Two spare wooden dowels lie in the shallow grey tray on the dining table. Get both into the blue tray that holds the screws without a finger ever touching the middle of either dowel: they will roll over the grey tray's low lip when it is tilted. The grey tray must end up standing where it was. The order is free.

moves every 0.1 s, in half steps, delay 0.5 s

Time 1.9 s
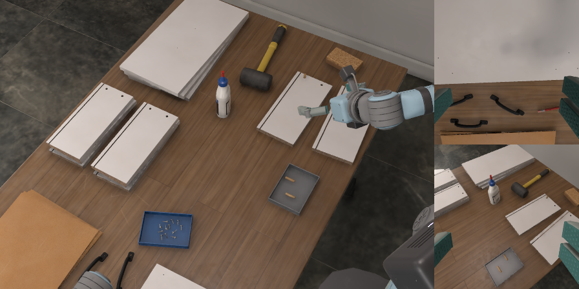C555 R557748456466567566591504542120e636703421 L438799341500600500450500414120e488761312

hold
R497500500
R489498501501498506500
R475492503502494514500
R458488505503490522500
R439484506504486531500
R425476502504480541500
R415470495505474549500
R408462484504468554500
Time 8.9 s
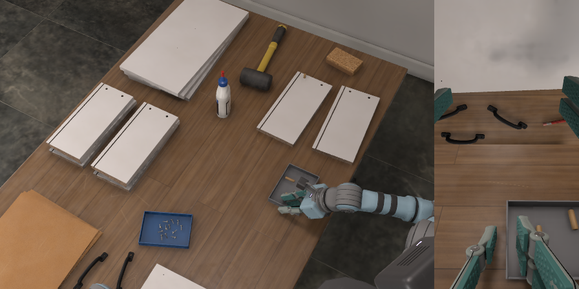C555 R542846443442574534550500587025e634807410 L438814340500600500450500414120e488775312

hold
hold
hold
hold
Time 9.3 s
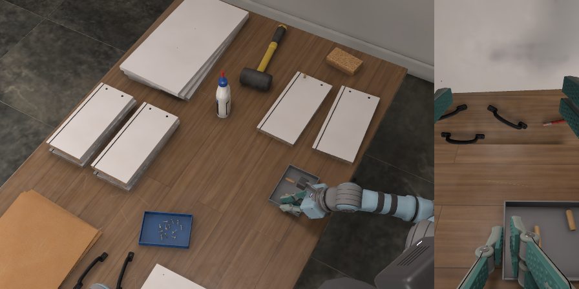C555 R542847443442574533550500587002e634806410 L438814341500600500450500414120e488775312

R500486500
R500468500
R500458500
R498460499
R500476500
R500492500
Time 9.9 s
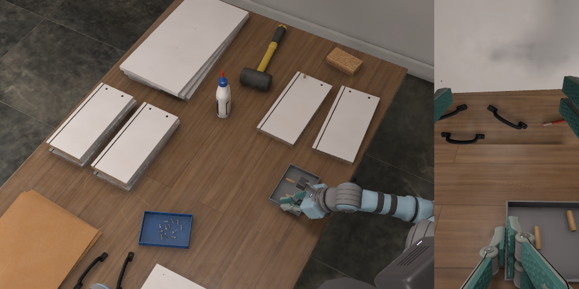C555 R542844443442575533550500587001e634806411 L438814341500600500450500414120e488775312

hold
hold
R496484499495502503500
R485468496488502509500
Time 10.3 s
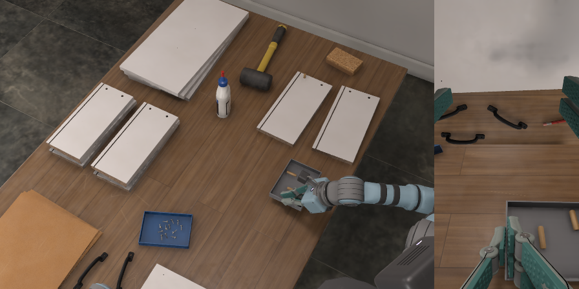C555 R542838443442575533550501587001e635800417 L438814341500600500450500414120e488775312

R461460488480502512500
R439458478475504516500
R419460470474504517500
R409464464476504517500
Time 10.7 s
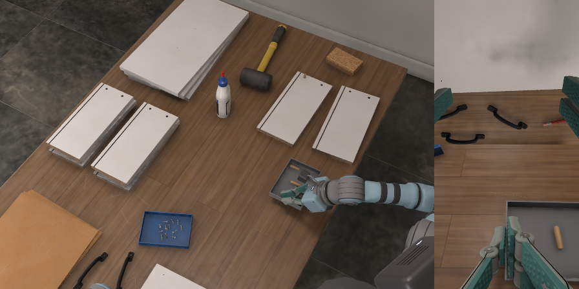C555 R541835443441575531551504586001e635798418 L438814341500600500450500414120e488775312

R406470462478504516500
R406474462480502515500
R405476459482502514500
R408478461483504512500
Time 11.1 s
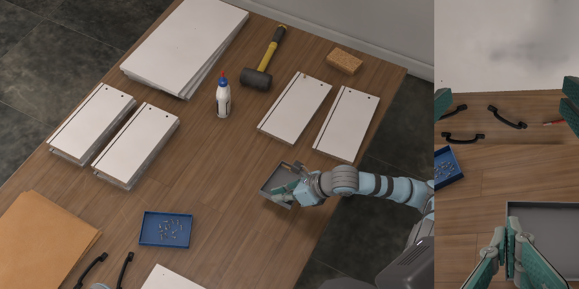C555 R530828439435573521552523583001e624805418 L438814341500600500450500414120e488775312

R406478462483504512500
R407480463485502513500
R407480463485504513500
R407482463483504512500
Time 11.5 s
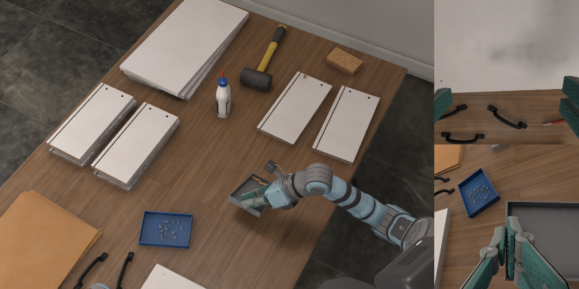C555 R506821429427568510550543575001e597817408 L438814341500600500450500414120e488776312

R407484463482504514500
R408484466482504516500
R406486467479506517500
R407490470478506518500 L500500500
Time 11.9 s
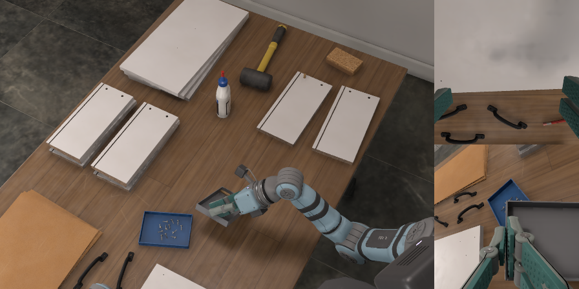C555 R484817421422562502547557568001e575817397 L438814341500600500450500414120e488776312

R414492476477506520500
R431496484474506520500
R458496498474506520500
R484496510478506518500
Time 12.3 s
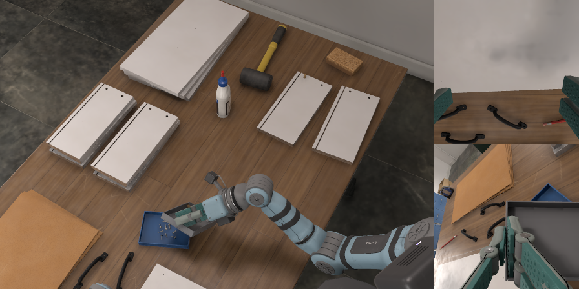C555 R463813412415553495541571557001e560811390 L438814341500600500450500414120e488776312

R500500513487504510500
hold
R502502504500502500500
hold
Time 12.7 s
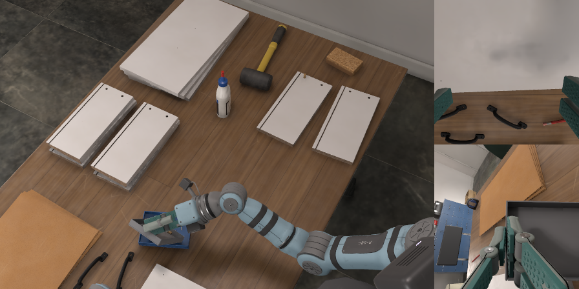C555 R449812409408538489531586541001e553806389 L438814341500600500450500414120e488775312

R502500501499502502500
R508498509492502507500
R515496520485502513500
R520496526478502518500
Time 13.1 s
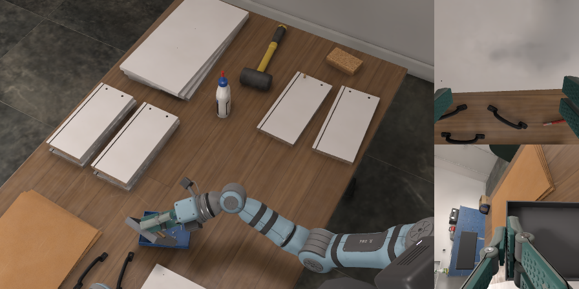C555 R450812411407535489529588537001e554807390 L438814341500600500450500414120e488775312

R525498530474504520500
R527500531474504520500
R528502529476502521500
R528504529474502523500
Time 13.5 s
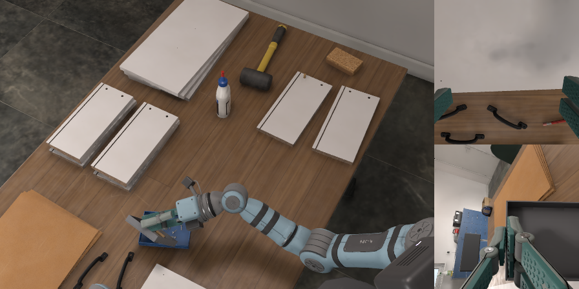C555 R452811413405528487523593529001e557808391 L438814340500600500450500414120e488775312

R527506531474502523500
R527508531473502522500
R527508531473500522500
R522508527477500520500
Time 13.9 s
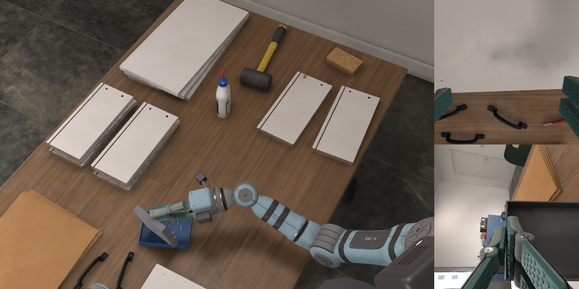C555 R457811420402510485508599510001e564812396 L438814341500600500450500414120e488775312

R519508525479500517500
R515506517485500513500
R510504513487502510500
R507502508
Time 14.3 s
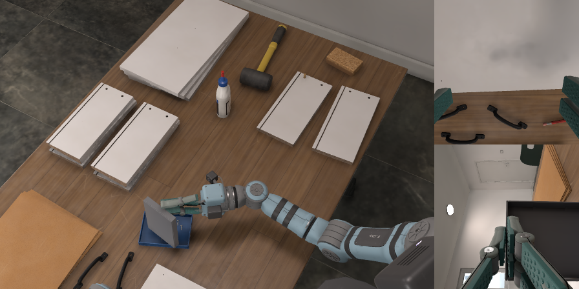C555 R463813426401493486494599492001e568812400 L438814341500600500450500414120e488775312

R503500502499500502500
hold
hold
R492496491507500495500
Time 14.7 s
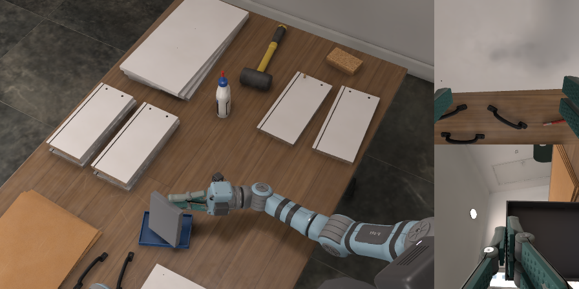C555 R466815431403480488483596479001e568811402 L438814341500600500450500414120e488775312

R485492480515500487500
R479488471522500482500
R475486467527500478500
R472488465528498477500
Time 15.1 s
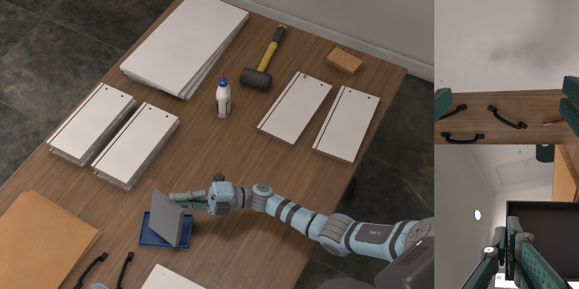C555 R466815431403480488483596480001e568811402 L438814341500600500450500414120e488775312

R472490465528498477500
R473492466528498477500
R473494466528498477500
R473498466528498477500
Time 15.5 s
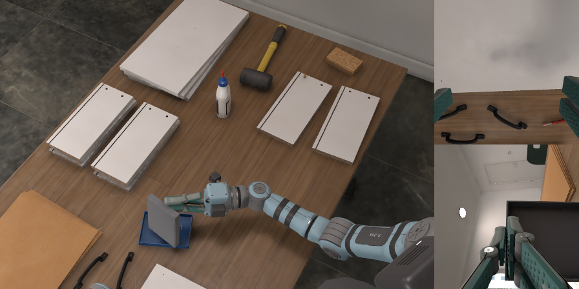C555 R462813425401495486496600494001e568813399 L438814341500600500450500414120e488775312

R474502465530496475500
R477504467530496475500
R483506469530496478500
R506508482530496478500
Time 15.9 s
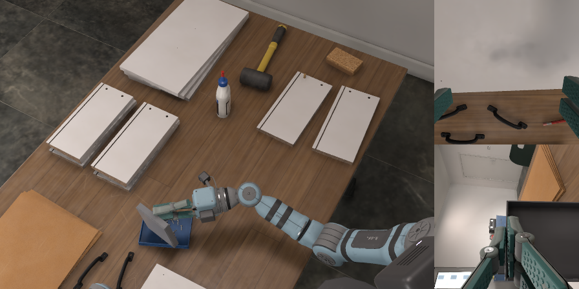C555 R455811417403518486515597519001e563811395 L438814341500600500450500414120e488775312

R534506496528494477500
R567508512527494478500
R589510526528494481500
R601512533525494481500
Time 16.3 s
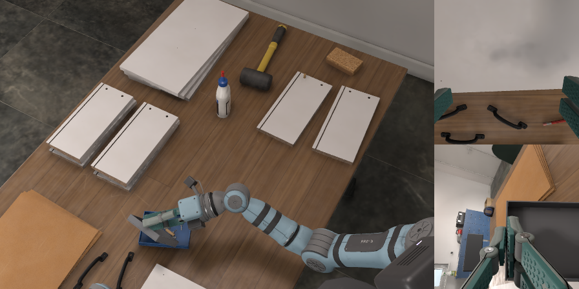C555 R450812410407536489529588538001e555808389 L438814341500600500450500414120e488775312

R601514536522496482500
R600518538520496485500
R599520539520496485500
R599520539518496486500
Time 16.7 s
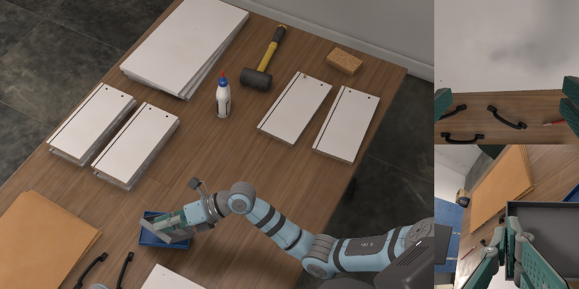C555 R466814413415553497542570558001e559812388 L438814340500600500450500414120e488775312

R600522541518496486500
R599522539518496486500
R600524541518496486500
R600526541518496486500
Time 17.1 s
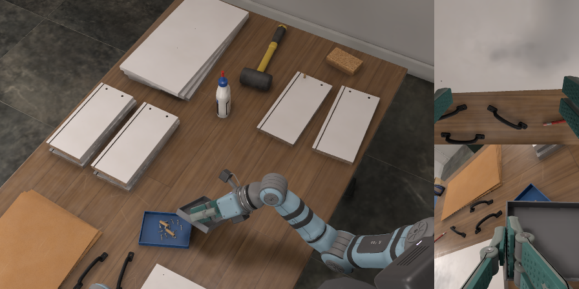C555 R488817422422562505548555569001e574817395 L438814341500600500450500414120e488775312

R600526541520496485500
R600528541521496483500
R599532539522496482500
R596540537526494483500
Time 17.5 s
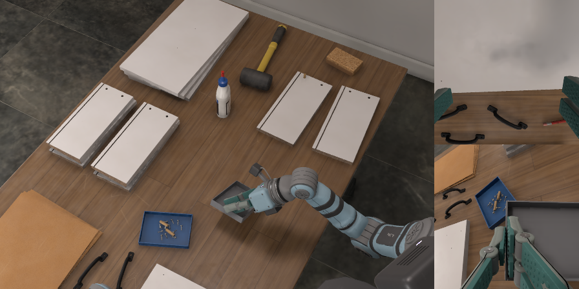C555 R510822431427567512550540576001e596818407 L438814341500600500450500414120e488775312

R583544530528494481500
R558552517525496481500
R529558508521498486500
R512556501512498491500
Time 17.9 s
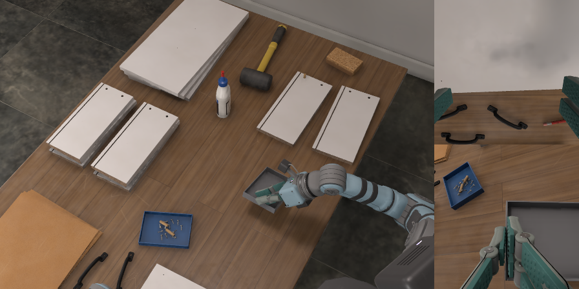C555 R531828440435572523552521583001e623805418 L438814341500600500450500414120e488775312

R504546498504500495500
R501532498
R501520498
R501510498
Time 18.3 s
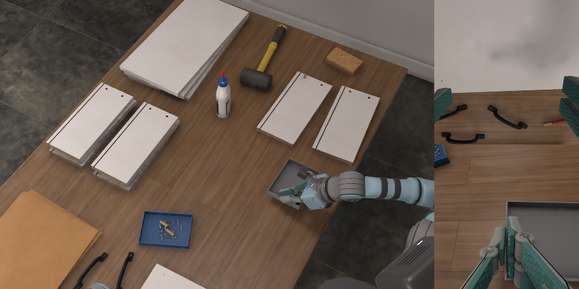C555 R542839443441574533550502586001e635800416 L438814341500600500450500414120e488775312

hold
hold
R500500500499500502511
hold
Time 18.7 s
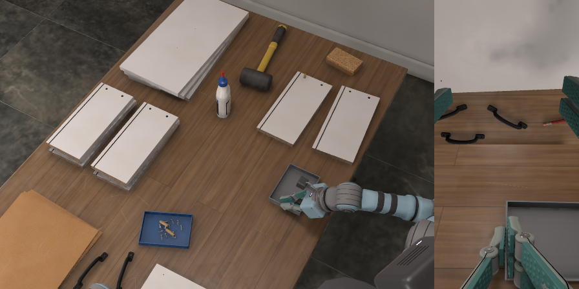C555 R542846443442574534550500586001e634807410 L438814341500600500450500414120e488775312

R500500500500500500500
hold
R500500500500500500531
R507482498
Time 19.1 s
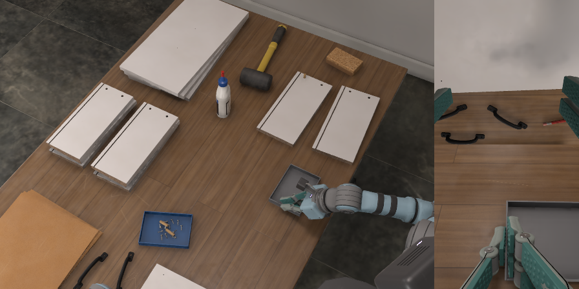C555 R542846443442574534550500586010e634807410 L438814341500600500450500414120e488775312

R509460492500500500540
R492438478498500499540
R475422467500500500540
R471428469500500500539
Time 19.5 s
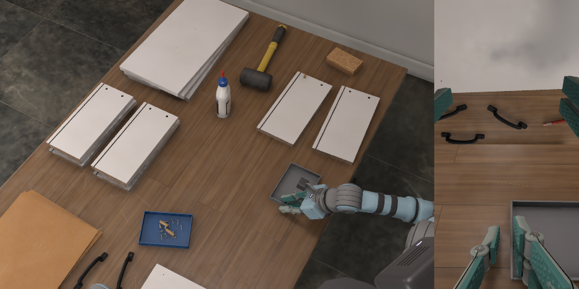C555 R542846443442574534550500586033e634807410 L438814341500600500450500414120e488775312

R476446476
R485470486
hold
hold
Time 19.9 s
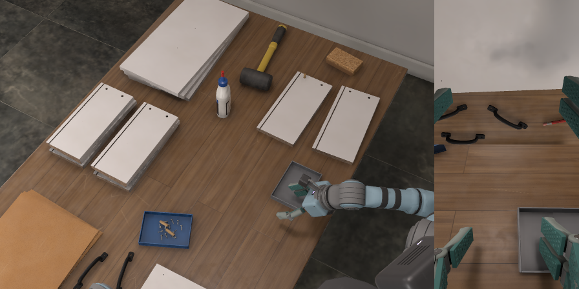C555 R541834439442574534551500586093e633803415 L438814341500600500450500414120e488775312

hold
hold
hold
hold
